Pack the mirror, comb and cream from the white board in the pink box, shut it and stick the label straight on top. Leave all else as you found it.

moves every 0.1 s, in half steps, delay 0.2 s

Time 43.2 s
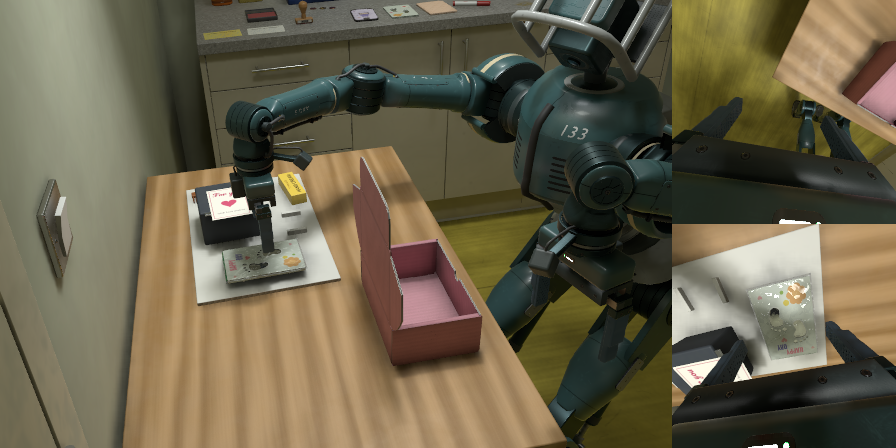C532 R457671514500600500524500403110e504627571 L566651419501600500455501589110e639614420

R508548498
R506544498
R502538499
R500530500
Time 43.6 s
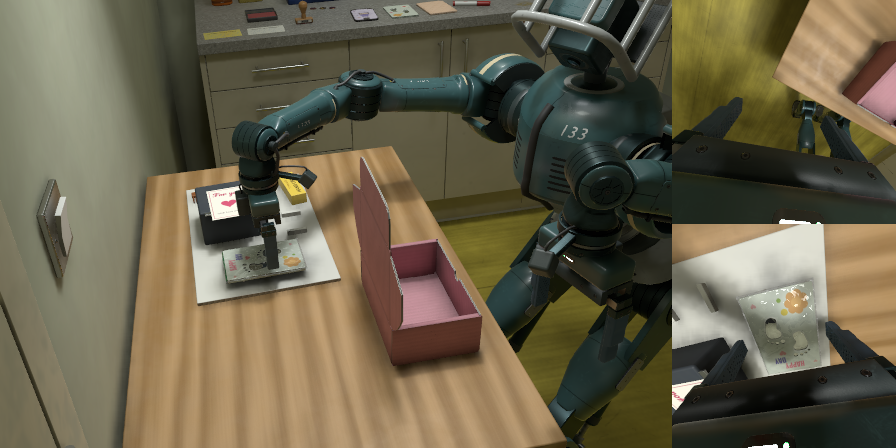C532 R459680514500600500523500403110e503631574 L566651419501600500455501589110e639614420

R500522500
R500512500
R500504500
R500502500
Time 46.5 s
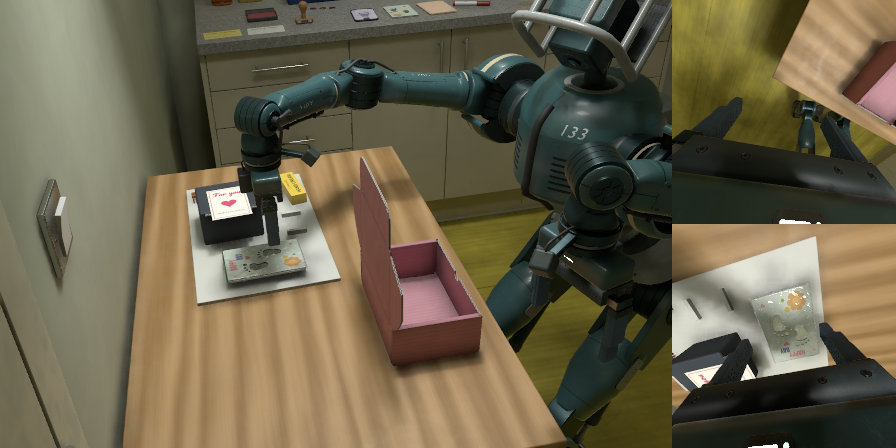C532 R461667516500600500519500402094e503626576 L566651419501600500455500589110e639614420

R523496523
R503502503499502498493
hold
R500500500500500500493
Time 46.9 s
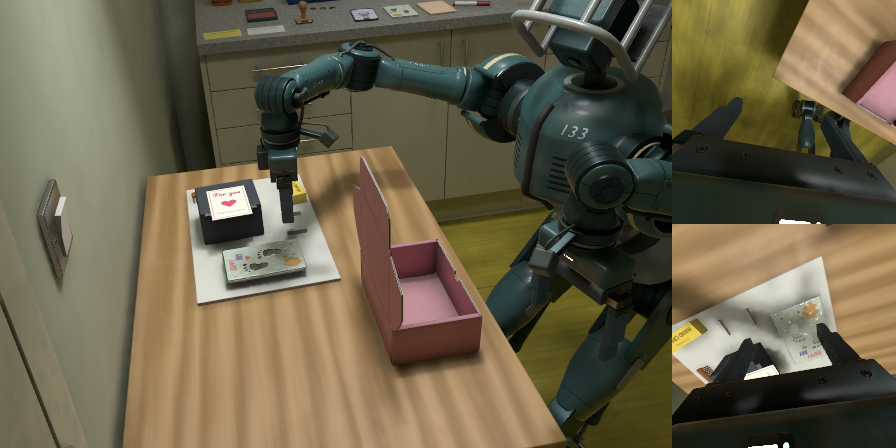C532 R469663523499600500507500400083e502622589 L566651419501600500455501589110e639614420

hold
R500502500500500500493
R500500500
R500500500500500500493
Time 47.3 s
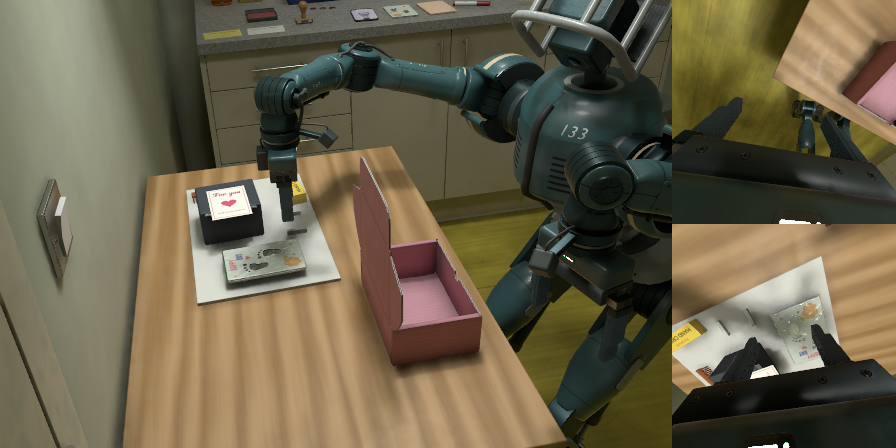C532 R468663523500600500507500400069e502622589 L566651419501600500455501589110e639614420

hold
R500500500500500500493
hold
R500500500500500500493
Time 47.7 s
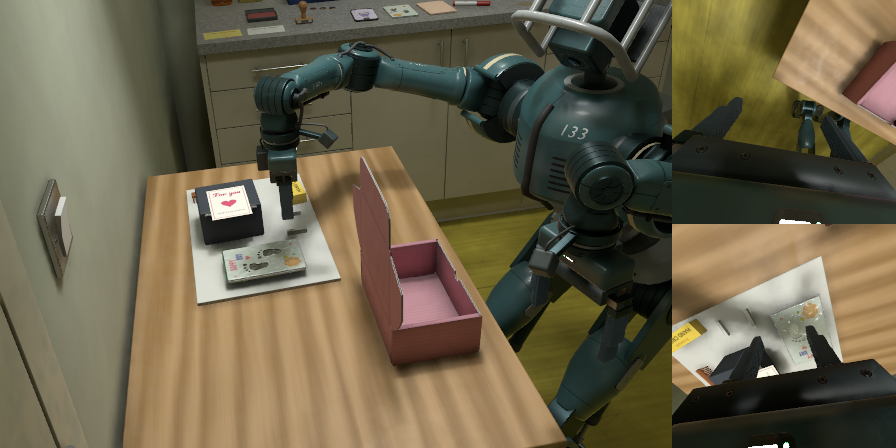C532 R468663523500600500507500400055e502622589 L566651419501600500455501589110e639614420

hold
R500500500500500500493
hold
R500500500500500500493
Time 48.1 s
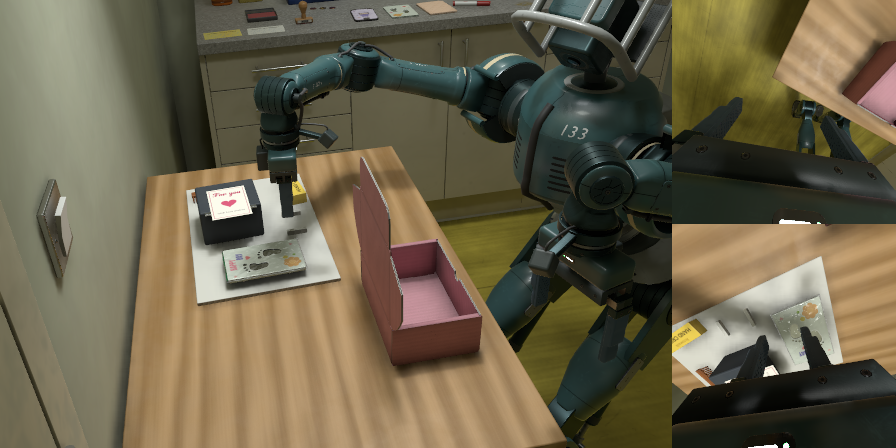C532 R468663523500600500507500400041e502622589 L566651419501600500455501589110e639614420

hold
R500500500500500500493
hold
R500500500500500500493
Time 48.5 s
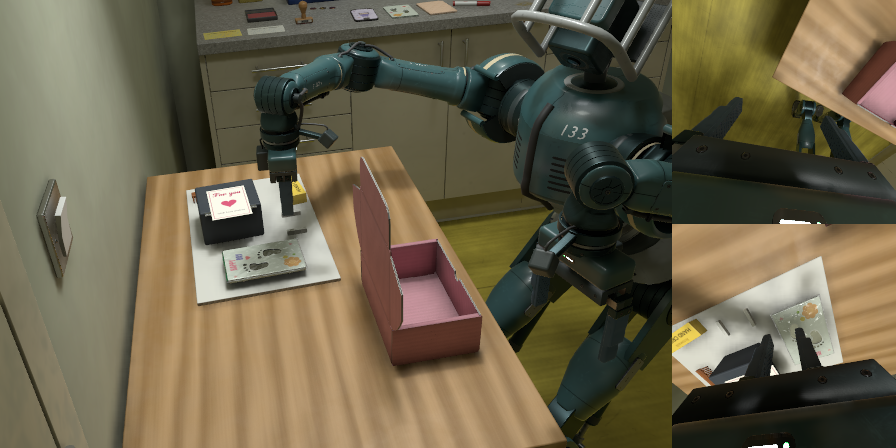C532 R468663523500600500507500400027e502622589 L566651419501600500455501589110e639614420

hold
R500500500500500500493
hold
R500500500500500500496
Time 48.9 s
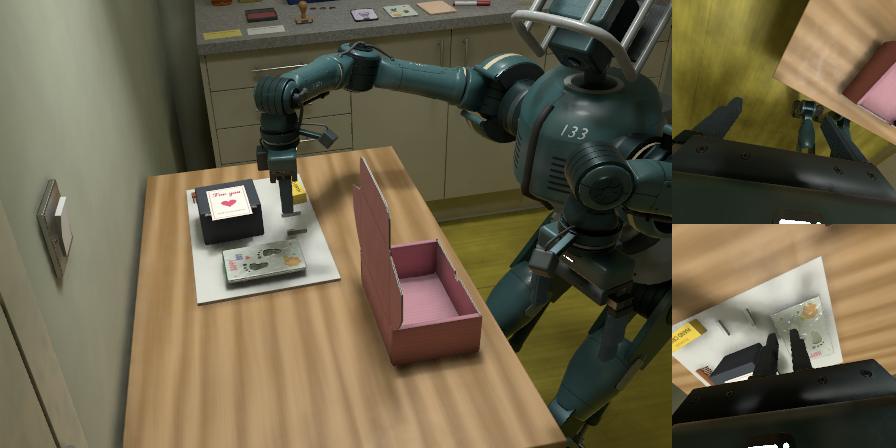C532 R468663523500600500507500400013e502622589 L566651419501600500455501589110e639614420

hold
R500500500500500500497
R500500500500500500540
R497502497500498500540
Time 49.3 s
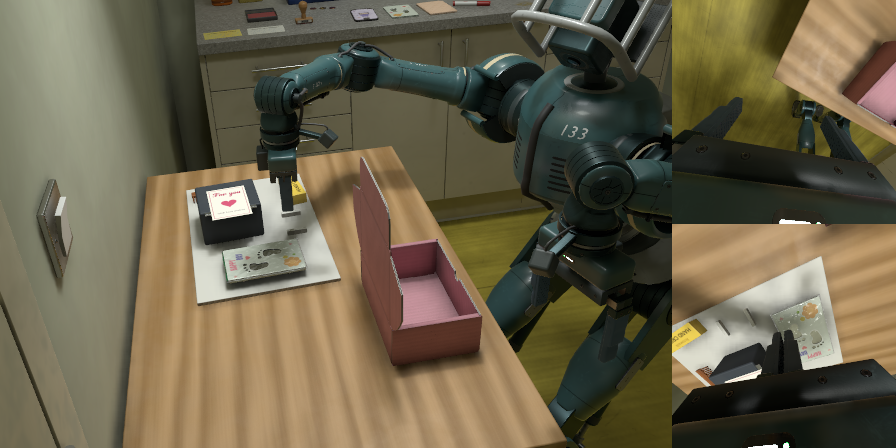C532 R468663523500600500507500400000e502622589 L566651419501600500455501589110e639614420

R494504493500496500540
R491508490500496500540
R487510489500494500540
R484510488500492500540
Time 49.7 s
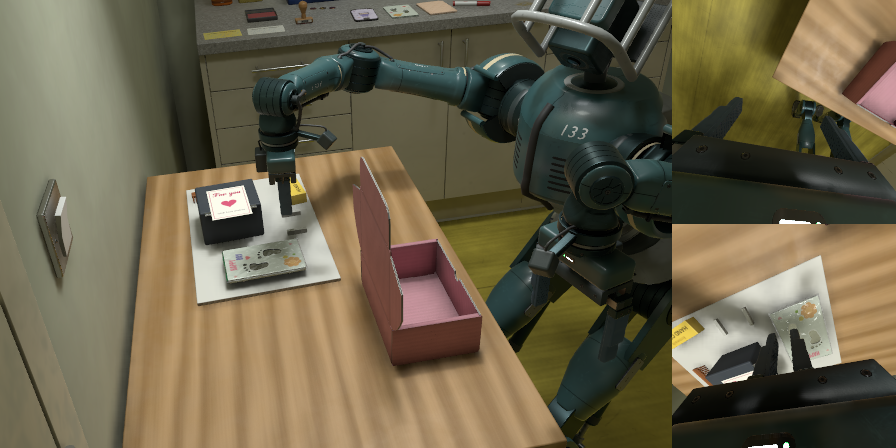C532 R468664522500600500509500400022e502622588 L566651419501600500455501589110e639614420

R484510486500492500540
R485512483500492500540
R486512485500492500540
R484512486500492500540
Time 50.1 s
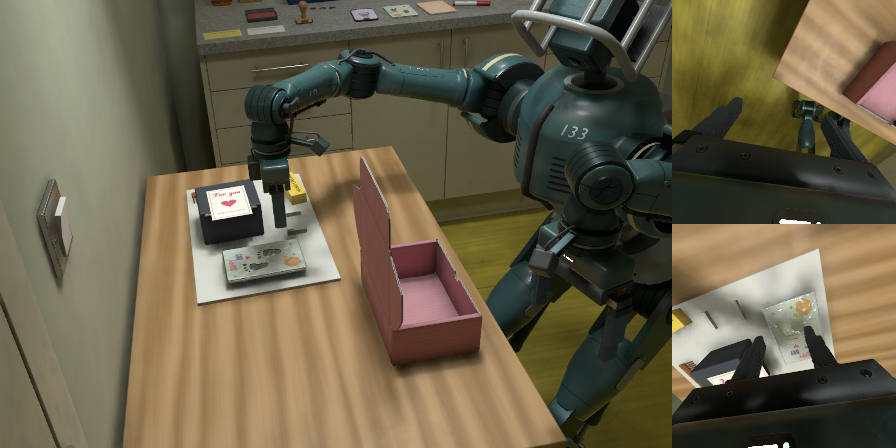C532 R464666519500600500514500401058e502624583 L566651419501600500455501589110e639614420

R484512486500492500538
R486510485500494500500
R488508487500494500500
R489506491
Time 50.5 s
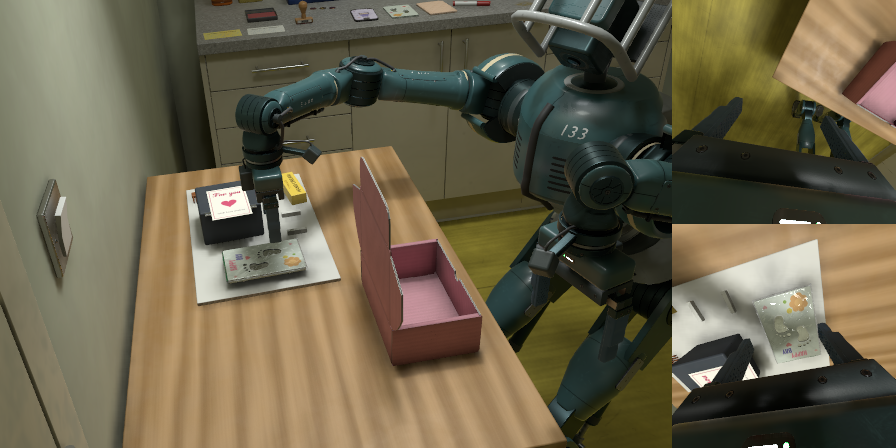C532 R461669516500600500520500402094e503625578 L566651419501600500455501589110e639614420

R492506494501498502500
hold
hold
R500508500
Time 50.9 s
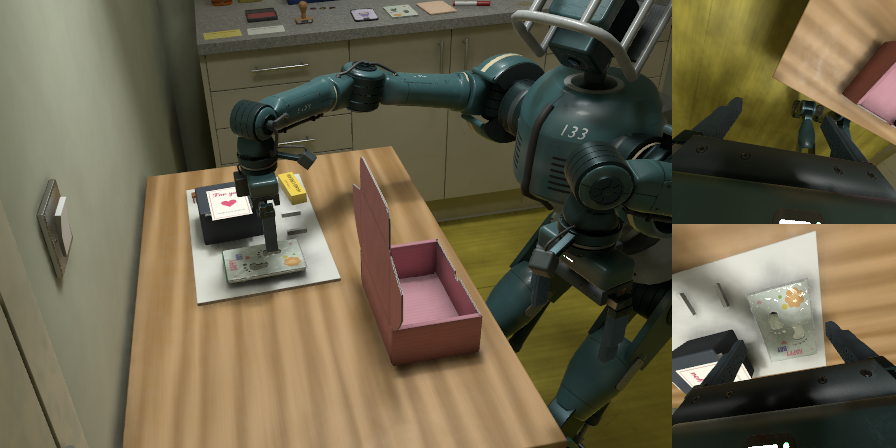C532 R459670514500600500523500403110e504626573 L566651419501600500455501589110e639614420

R500518500
R500534500
R500546500500498500500
R500550500
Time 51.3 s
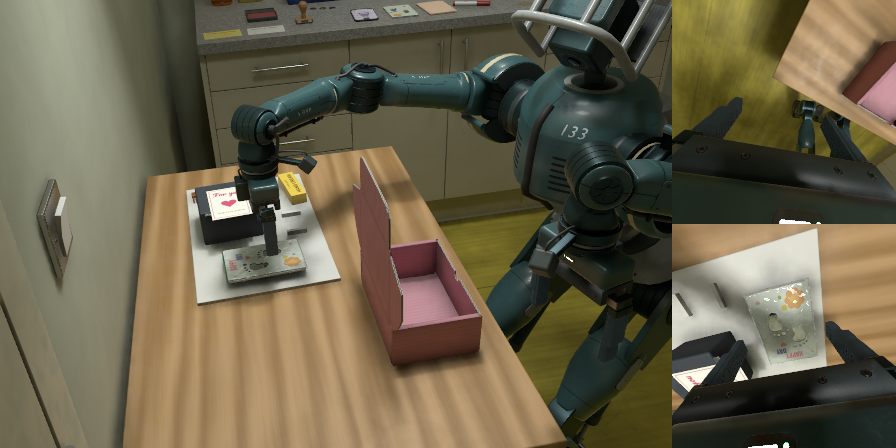C532 R459673514500600500523500403110e504627573 L566651419501600500455501589110e639614420

R501546502
R500540500
R500532500
R502522499
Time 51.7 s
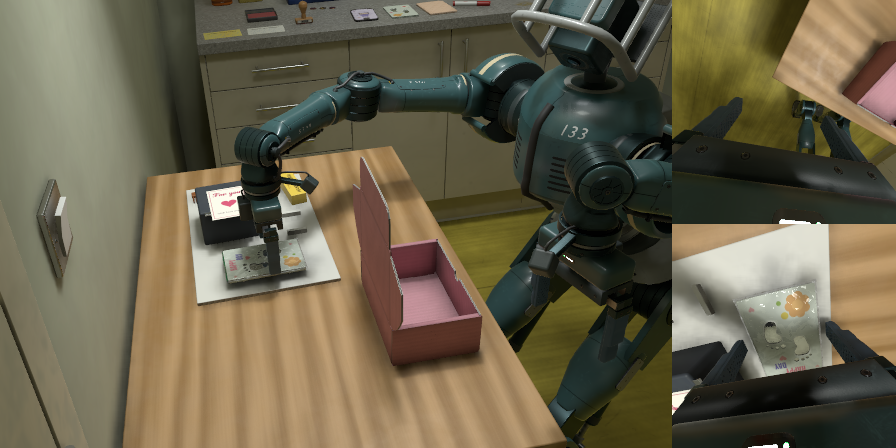C532 R459683514500600500524500403110e502632575 L566651419501600500455501589110e639614420

R500514500
hold
hold
R502500499500500500493
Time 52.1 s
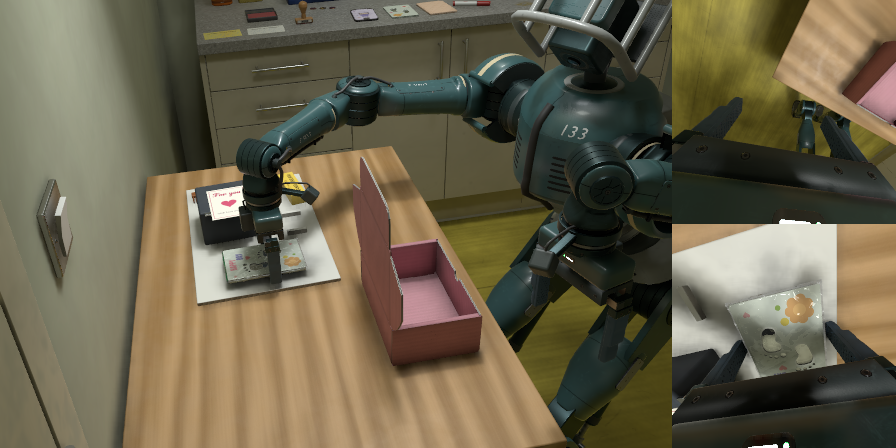C532 R459688514500600500523500403110e502635575 L566651419501600500455501589110e639614420

hold
R500500500500500500493
R500498500500500500493
R500498500500500500493
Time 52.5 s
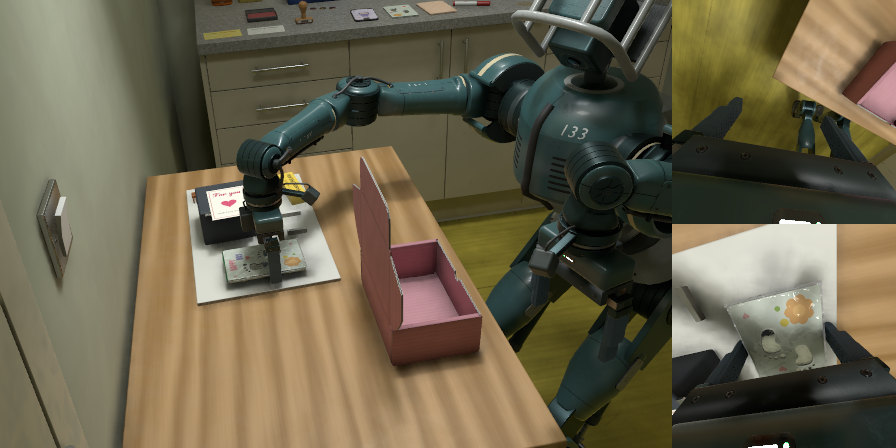C532 R459688514500600500523500403100e502635576 L566651419501600500455501589110e639614420

hold
R500500500500500500493
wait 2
R500496500
R500488500
R500470500
R500454500
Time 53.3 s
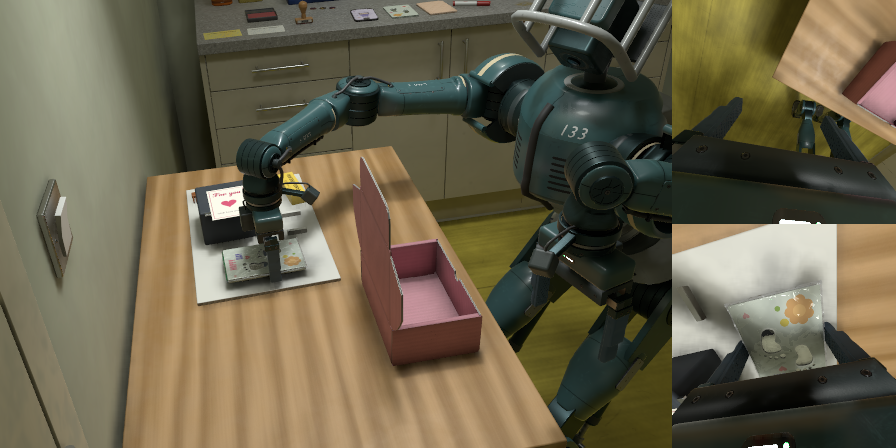C532 R459687514500600500523500403099e502635575 L566651419501600500455501589110e639614420

R500436500
R503426503500502500500
R517426516500508500500
R531436531500516500500
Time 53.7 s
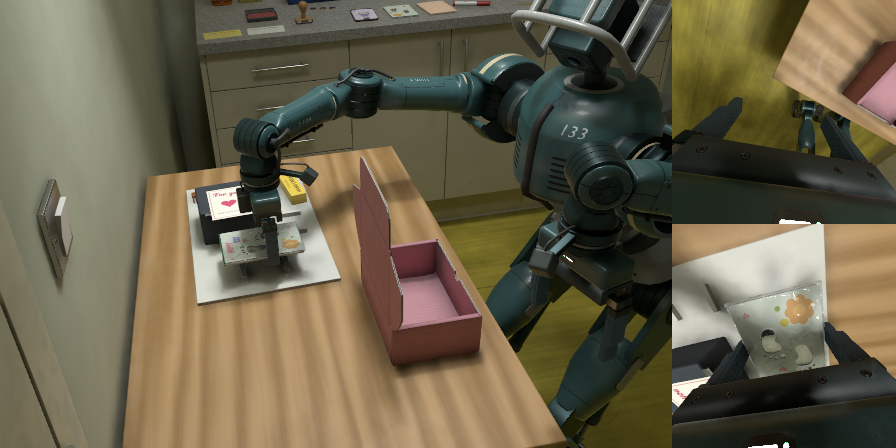C532 R459676514500600500523500403099e503630575 L566651419501600500455501589110e639614420

R550456549500524500500
R567474563499532498500
R578486574499536498500e501486610
R585492578499540498500e508488608
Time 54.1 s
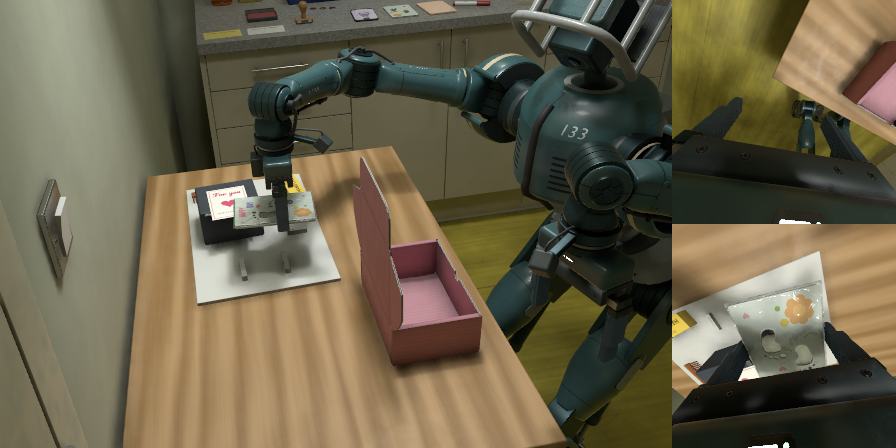C532 R468664522499600500509500400099e502623585 L566651419501600500455500589110e639614420

R591496569501542498500e513494594
R598498554501542498500e516492574
R604498532502542499500e514490550
R608498510500542500500e510488522
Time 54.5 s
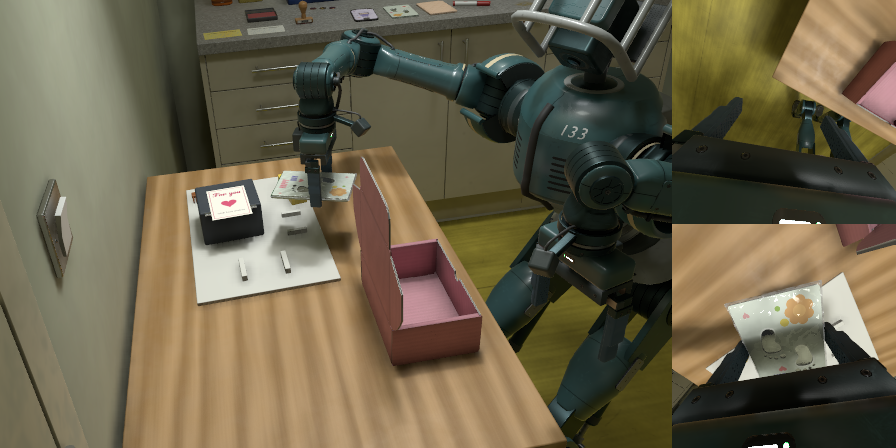C532 R486662538499600500479500402099e503621607 L566650419501600500455500589110e639614420

R605500482499542498500e504482491
R598500457499542498500e499474459
R583500432499540498500e497468428
R566500414500540500500
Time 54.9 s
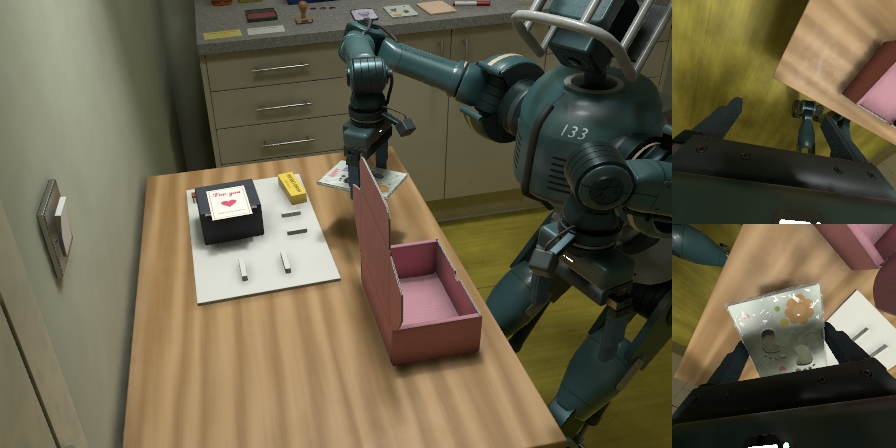C532 R509662538499600500450500413099e506618613 L566651419501600500455501589110e639614420

R549502398500542500500
R534504389500542500500
R523510384498542501500
R514514382498542501500
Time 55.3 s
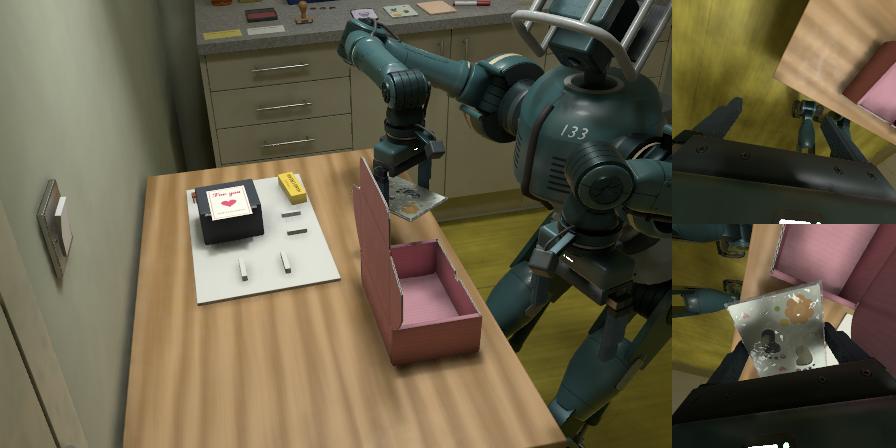C532 R522662519500600501426500433099e506611594 L566651419501600500455501589110e639614420

R507516382498540501500e532500388
R504518383498540501500e539506392
R500518394498536501500e540512404
R499516411498530501500
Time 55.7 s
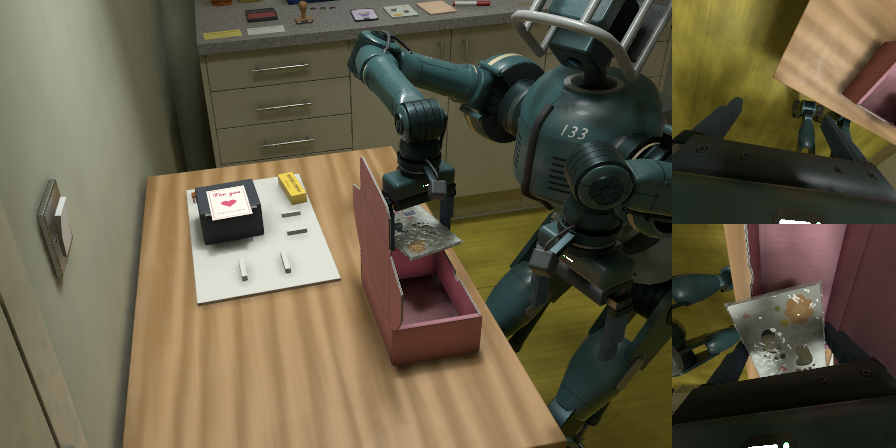C532 R526665493500600501409501459099e511610569 L566651419501600500455501589110e639614420

R497510436498522501500
R497506459499514502500
R497504480
hold
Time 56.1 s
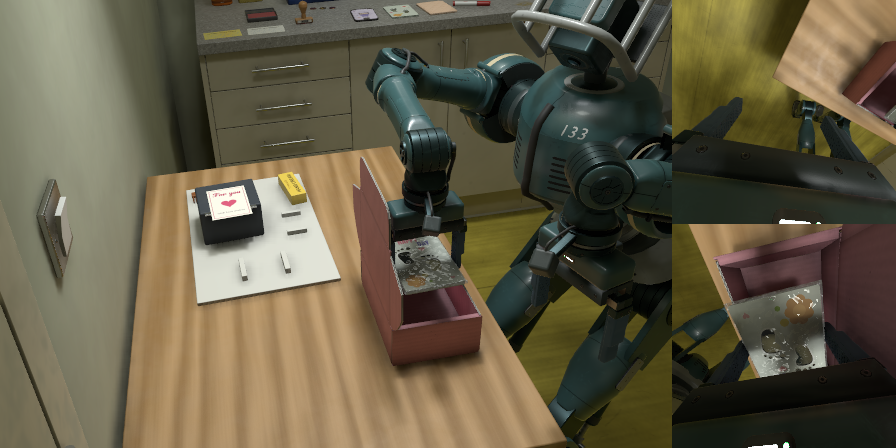C532 R526668476500600501402501478099e519613551 L566651419501600500455501589110e639614420

hold
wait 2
R498504499500502500500
R493512498
R493528498500502500500
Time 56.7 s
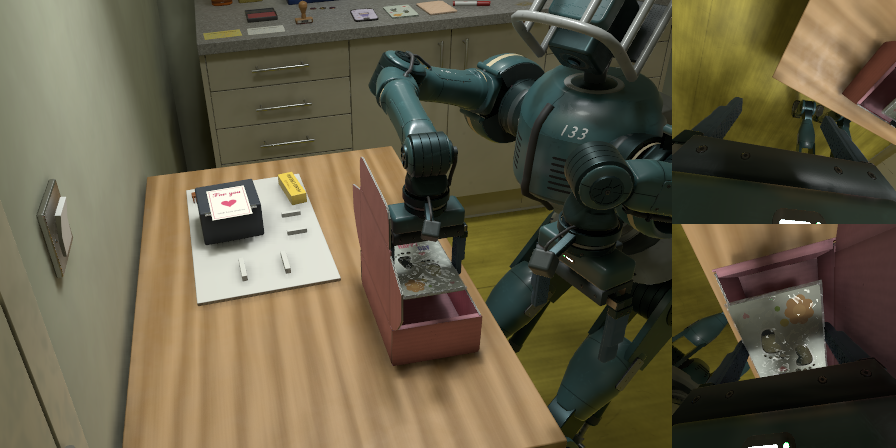C532 R526668475500600500402500479099e520614549 L566651419501600500455501589110e639614420

R496540499500502500500
R498546501
R500548500
R500550500
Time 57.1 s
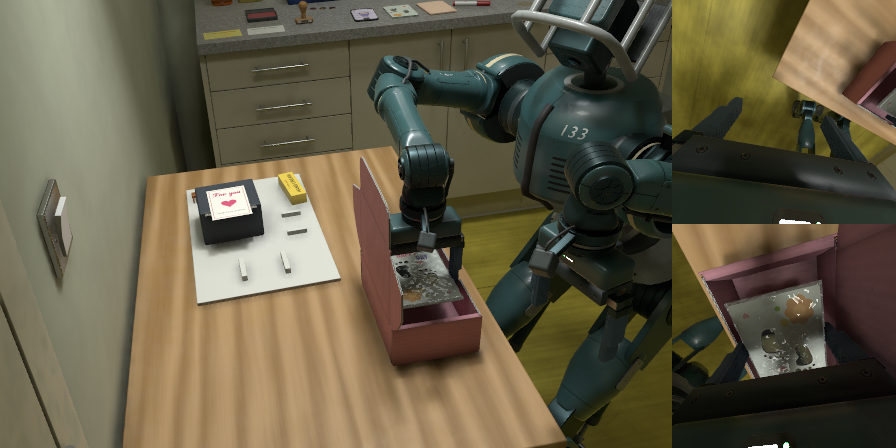C532 R525674474500600500402500481099e519617549 L566651419501600500455501589110e639614420

R500546500
R500540500
R500532500
R500524500
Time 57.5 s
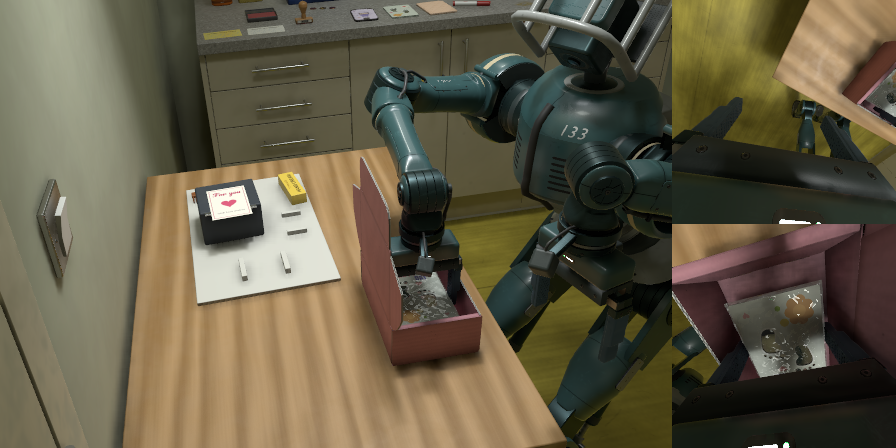C532 R524685474500600500402500481099e518622548 L566651419501600500455501589110e639614420

R500514500500500500510
R502506501500500500505
hold
R500500500500500500497
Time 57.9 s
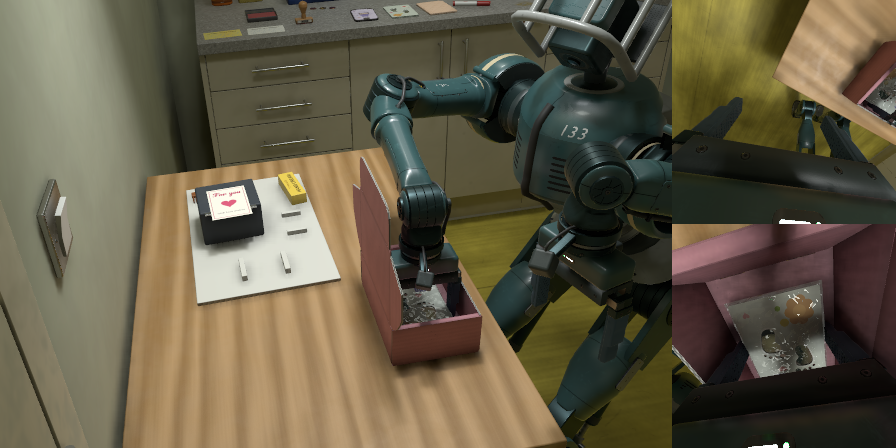C532 R524690474500600500402500481099e517624548 L566651419501600500455501589110e639614420

hold
hold
hold
R500494500
